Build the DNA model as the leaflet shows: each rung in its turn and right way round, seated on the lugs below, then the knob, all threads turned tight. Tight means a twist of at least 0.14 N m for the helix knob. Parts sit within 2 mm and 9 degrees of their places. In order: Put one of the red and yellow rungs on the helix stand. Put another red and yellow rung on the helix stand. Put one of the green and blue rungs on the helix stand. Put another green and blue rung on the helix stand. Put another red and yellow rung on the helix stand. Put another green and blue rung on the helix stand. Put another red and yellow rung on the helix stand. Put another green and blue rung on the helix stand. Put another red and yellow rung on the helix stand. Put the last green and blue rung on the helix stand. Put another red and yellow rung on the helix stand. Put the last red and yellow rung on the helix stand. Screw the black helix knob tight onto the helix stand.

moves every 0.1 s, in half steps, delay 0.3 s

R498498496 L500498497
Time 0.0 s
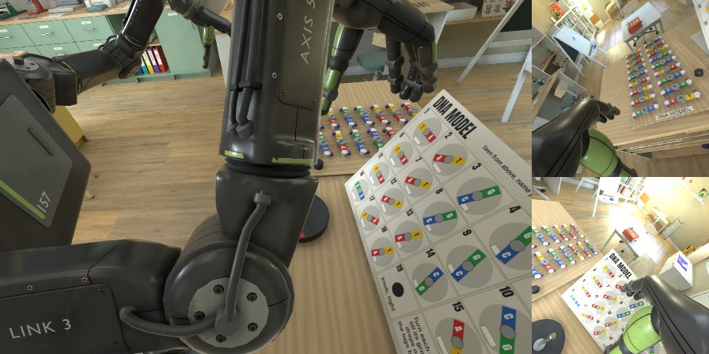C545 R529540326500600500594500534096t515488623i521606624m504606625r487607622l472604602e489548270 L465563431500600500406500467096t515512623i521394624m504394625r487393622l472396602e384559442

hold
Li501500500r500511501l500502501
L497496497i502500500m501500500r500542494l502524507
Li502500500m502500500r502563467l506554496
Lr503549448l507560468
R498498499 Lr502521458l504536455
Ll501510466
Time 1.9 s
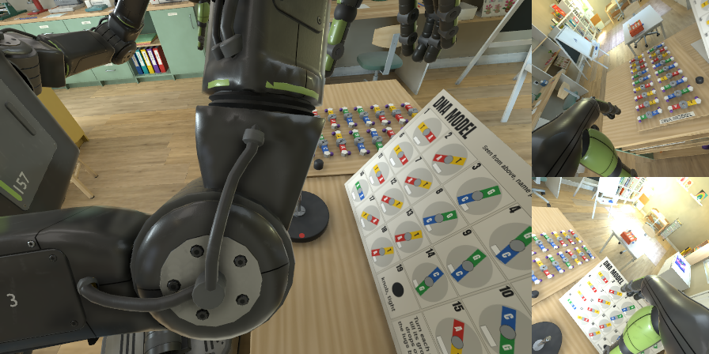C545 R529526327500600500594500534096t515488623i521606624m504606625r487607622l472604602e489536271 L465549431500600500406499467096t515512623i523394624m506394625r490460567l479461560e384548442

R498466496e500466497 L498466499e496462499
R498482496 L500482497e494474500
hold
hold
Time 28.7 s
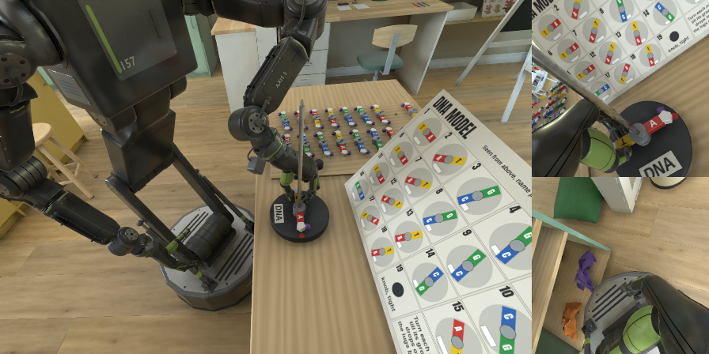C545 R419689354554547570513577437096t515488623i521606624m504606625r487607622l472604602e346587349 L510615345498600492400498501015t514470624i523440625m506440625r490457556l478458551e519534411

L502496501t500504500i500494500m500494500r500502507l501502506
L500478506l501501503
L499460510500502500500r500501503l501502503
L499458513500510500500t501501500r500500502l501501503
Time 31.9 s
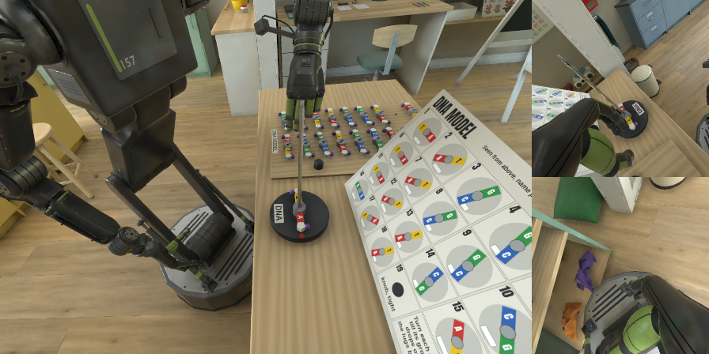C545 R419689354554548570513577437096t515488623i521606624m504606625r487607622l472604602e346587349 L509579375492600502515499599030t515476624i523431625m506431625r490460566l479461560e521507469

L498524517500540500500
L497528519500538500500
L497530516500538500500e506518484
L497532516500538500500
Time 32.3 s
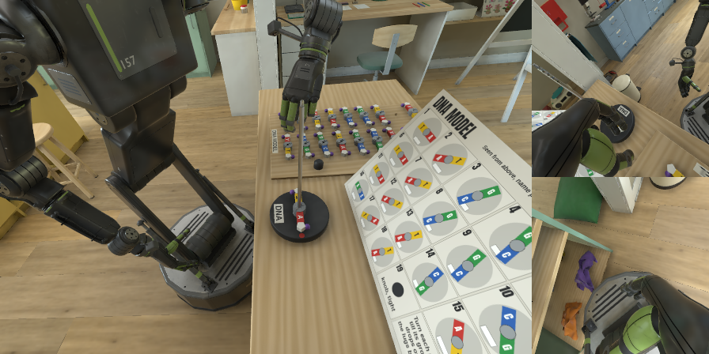C545 R419689354554548570513577437096t515488623i521606624m504606625r487607622l472604602e346586349 L508584379492600505546499589030t515476624i523431625m506431625r490460566l479461560e522515468

L497532516500538500500
L497530516500538500500
L497528516501538498500
L497528516501538498500
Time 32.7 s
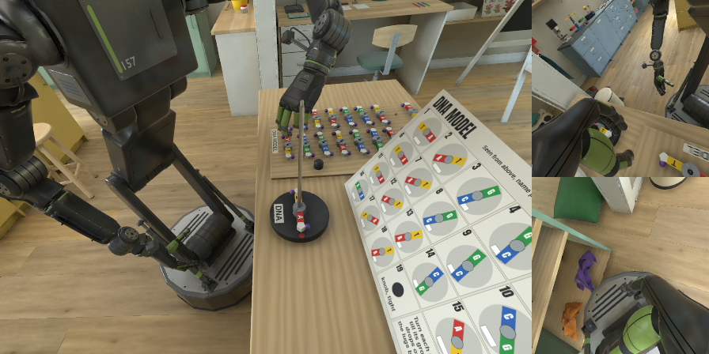C545 R419689354554548570513577437096t515488623i521606624m504606625r487607622l472604602e346587349 L508589382493600506566500575030t515476624i523431625m506431625r490460566l479461560e523519466

L497526516500538500500e505512476
L497526519500538500500e505508476
L497528519500538500500
L496534523500538500500
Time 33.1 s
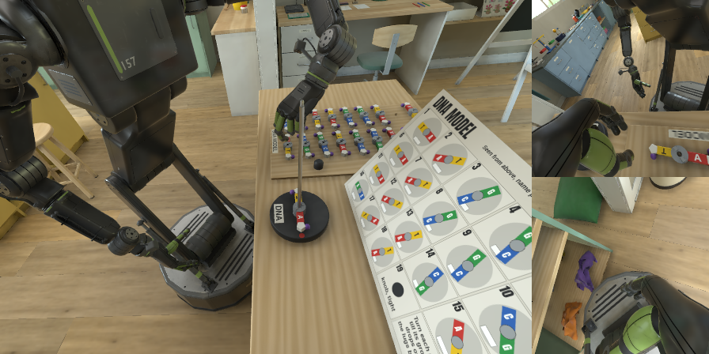C545 R419689354554548570513577437096t515488623i521606624m504606625r487607622l472604602e346587349 L508596386496600508585500553030t515476624i523431625m506431625r490460566l479461560e524523461

L496534526500538500500
L495534527501536498500
L496530526501534498500
L497520519502528501500
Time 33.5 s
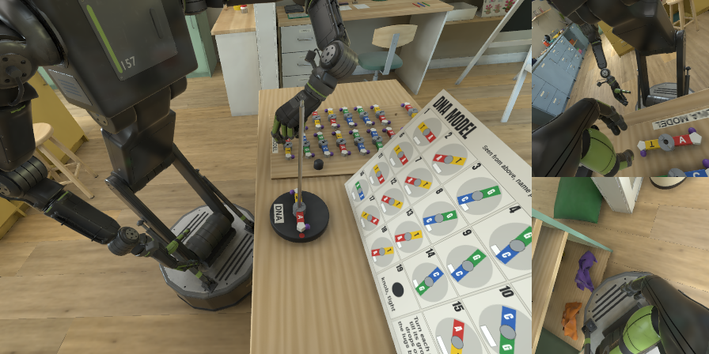C545 R419689354554548570513577437096t515488623i521606624m504606625r487607622l472604602e346587349 L507602390497600508596500527030t515476624i523431625m506431625r490460566l479461560e525526457

L498512514502520501500
L498506509500510500500
hold
hold
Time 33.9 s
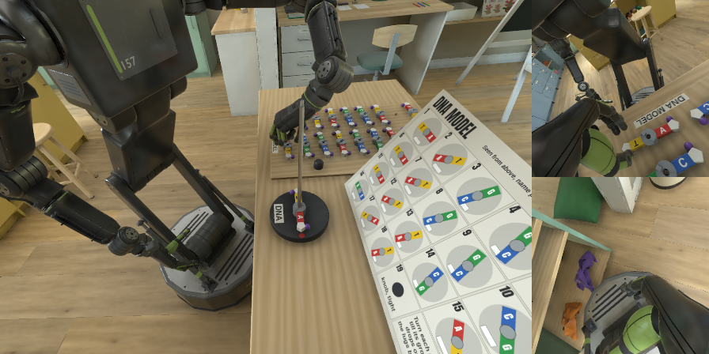C545 R419689354554548570513577437096t515488623i521606624m504606625r487607622l472604602e346587349 L507609396499600509600501502030t515476624i523431625m506431625r490460566l479461560e525530454

hold
L497516500501500498500e501500493
L496532499
L496536499
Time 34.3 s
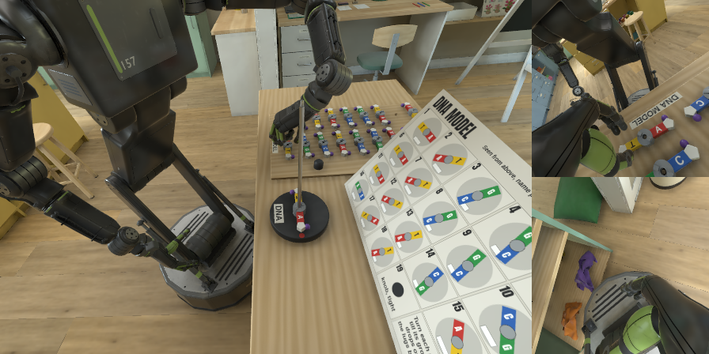C545 R419689354554548570513577437096t515488623i521606624m504606625r487607622l472604602e346587349 L507610397500600509600501498030t515476624i523431625m506431625r490460566l479461560e525530454

L497530500498502499500
L499524502
L499520502500500500500
L500512500
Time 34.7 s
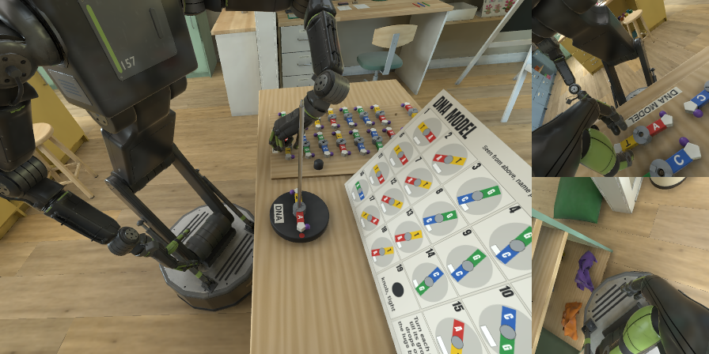C545 R419689354554548570513577437096t515488623i521606624m504606625r487607622l472604602e346587349 L506616397500600509600500497030t515476624i523431625m506431625r490460566l479461560e525532452

hold
hold
Lt500494500i500506500m500506500
Lt500488500i500512500m500512500
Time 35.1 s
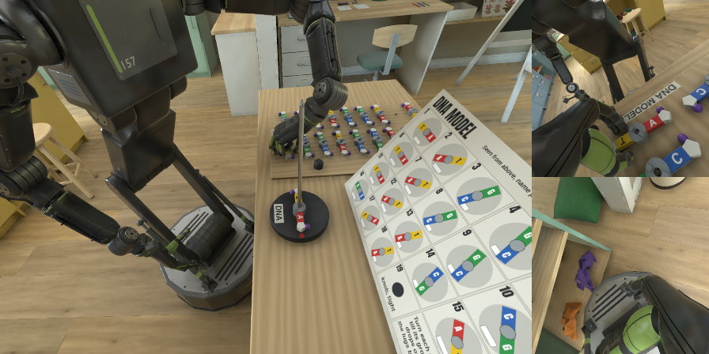C545 R419689354554548570513577437096t515488623i521606624m504606625r487607622l472604602e346587349 L506620397500600509600500497030t515476624i523431625m506431625r490460566l479461560e525535451

Lt500491500i500509500m500509500
Lt500495499i500503499m500502499r500500499l500500499
Lt501488496i499505498m500504498r500500497l500500498
Lt502480493i498509497m499508496l501500497
L498496499t502481493i498510496m499509496r500500497
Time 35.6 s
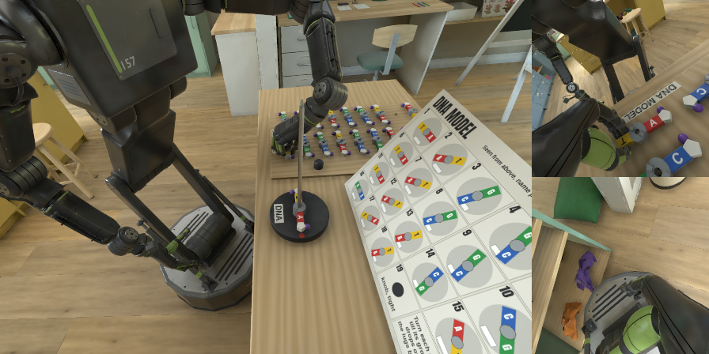C545 R419689354554548570513577437096t515488623i521606624m504606625r487607622l472604602e346587349 L506620397500600509600500497013t515468625i524440626m506439625r490460566l479461560e525535451

L498482499t502481493i499511496m499510496r500500497l501499497
L498464499i499511496r500500497
L498440499r500500497l500500498e504464511
L500420494500498500500r500499497l500500498e504452514
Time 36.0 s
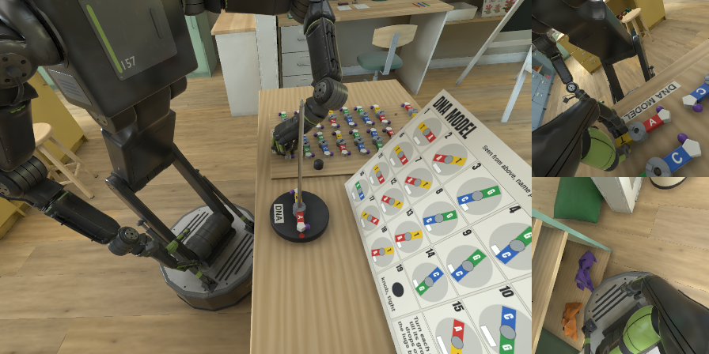C545 R419689354554548570513577437096t515488623i521606624m504606625r487607622l472604602e346587349 L506620397500600509600500497011t515465624i523440625m506440625r490460562l479461557e525535451

L499406489500494500500
L500400484500492500500r500499498l500499498
L502396480500490500500
L501396477502490501500e499452504
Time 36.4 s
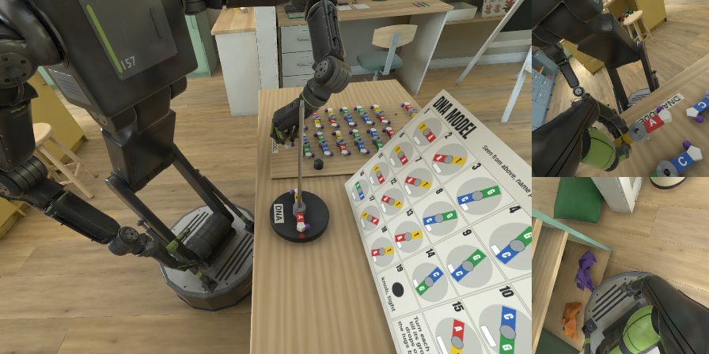C545 R419689354554548570513577437096t515488623i521606624m504606625r487607622l472604602e346587349 L506603395500600509600500499010t515466624i524440625m506440625r490459558l479460553e526526454

L500396476502490501500r499499499l500499499e498450499
L500398476500490500500e497452497
L500398476500490500500e496456499
L501396477500490500500r500499499e495456493
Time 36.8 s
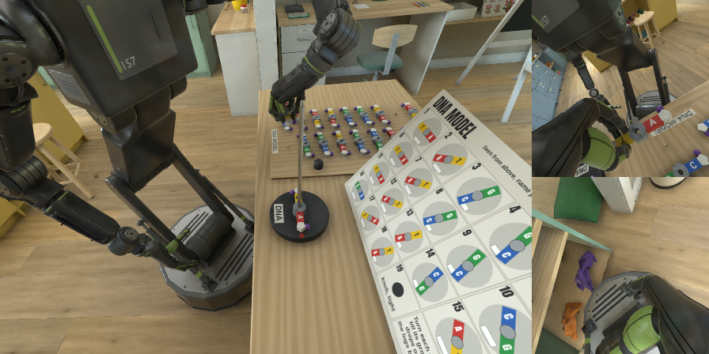C545 R419689354554548570513577437096t515488623i521606624m504606625r487607622l472604602e346587349 L506584391500600509600500505010t515466624i524440625m506440625r490459557l479459552e526518456

L501396477502488501500e495456488
L500398476502488501500e493456486
L501398474500488500500e492454482
L501398472500488500500e490456481
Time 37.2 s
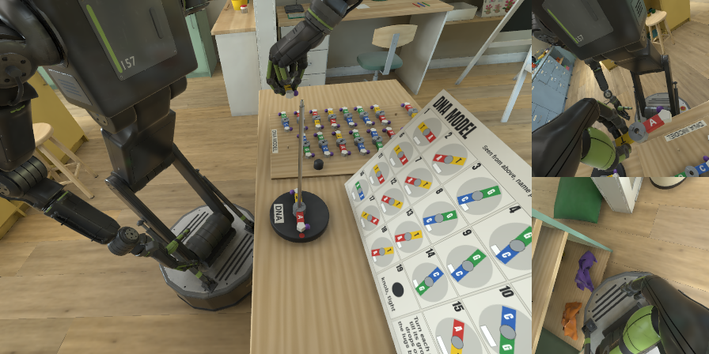C545 R419689354554548570513577437096t515488623i521606624m504606625r487607622l472604602e346587349 L507562386500600509599499513010t515466624i524440625m506440625r490458556l478459551e525508455

L501398469499486502500e490456475
L502402462500484500500e488456471
L504410450500482500500e487458457
L504430437500480500500e488466447
